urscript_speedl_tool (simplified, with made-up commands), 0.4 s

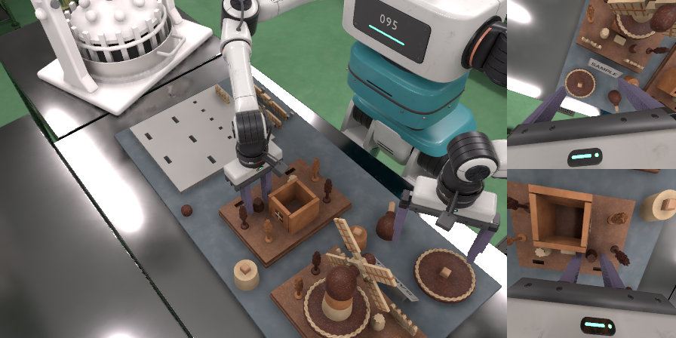R -45 937 677, 1 100 -1, -81 0 -59, 42. L 300 816 474, 1 100 0, -93 1 36, 128. Base. Camera 997, -5 77 64, 100 6 0

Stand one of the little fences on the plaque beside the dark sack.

right: speedl(in_tool([-0.098, -0.071, -0.128, 0.00, 0.00, 0.02]), a=5)
right: rq_move(188)
left: speedl(in_tool([0.000, 0.000, 0.000, 0.00, 0.00, 0.00]), a=5)
left: rq_move(0)
set_base([0.000, 0.000, 0.000])
